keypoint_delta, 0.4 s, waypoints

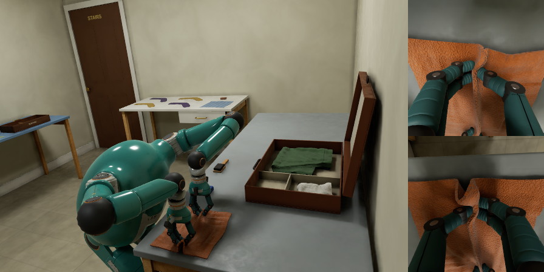R -150 688 903, -1 100 0, -92 -1 38, 0, tips 0 -11 144, 12 6 144, -12 5 145. L -79 687 1077, -1 100 0, 92 1 -40, 1, tips 0 9 145, 12 -9 146, -12 -10 146. Base. Camera 1506, -3 31 95, 99 10 0

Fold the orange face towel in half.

R503478498500500500500500500t500530481i500479489m500477487 L503478499496499502504499498t500467477i500526486m500526486
